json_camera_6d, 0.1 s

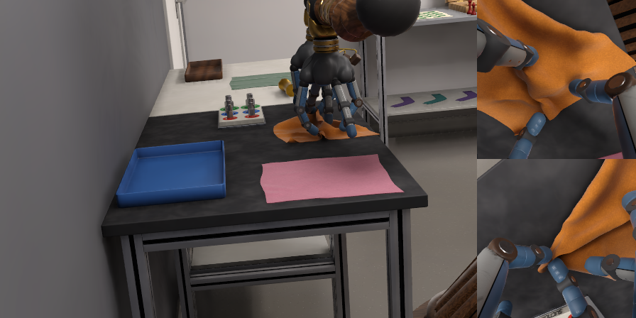R 194 -133 1877, -5 96 28, -96 3 -27, 0, tips 0 -21 176, 115 0 177, 0 -2 173, -116 0 177. L 216 -79 1698, 7 96 27, 97 -13 21, 52, tips 0 36 179, 146 0 158, 0 -36 179, -145 0 158. Base. Camera 1255, -9 -95 -28
{"right": {"position": [0.194, -0.133, 1.877], "rotation": [0.265, 0.282, -0.922, -0.963, 0.032, -0.267], "gripper": 0.000, "thumb": [0.000, -0.021, 0.176], "index": [0.115, 0.000, 0.177], "middle": [0.000, -0.002, 0.173], "ring": [-0.116, 0.000, 0.177]}, "left": {"position": [0.216, -0.079, 1.698], "rotation": [-0.236, -0.252, 0.939, 0.969, -0.128, 0.210], "gripper": 0.052, "thumb": [0.000, 0.036, 0.179], "index": [0.146, 0.000, 0.158], "middle": [0.000, -0.036, 0.179], "ring": [-0.145, 0.000, 0.158]}, "base": [0.000, 0.000, 0.000]}

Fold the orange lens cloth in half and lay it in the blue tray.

{"right": {"position": [0.194, -0.133, 1.877], "rotation": [0.265, 0.284, -0.921, -0.963, 0.032, -0.267], "gripper": 0.000, "thumb": [0.000, -0.017, 0.175], "index": [0.115, 0.000, 0.177], "middle": [0.000, -0.007, 0.170], "ring": [-0.116, 0.000, 0.177]}, "left": {"position": [0.217, -0.069, 1.701], "rotation": [-0.237, -0.253, 0.938, 0.969, -0.127, 0.210], "gripper": 0.052, "thumb": [0.000, 0.036, 0.179], "index": [0.146, 0.000, 0.158], "middle": [0.000, -0.036, 0.179], "ring": [-0.145, 0.000, 0.158]}, "base": [0.000, 0.000, 0.000]}
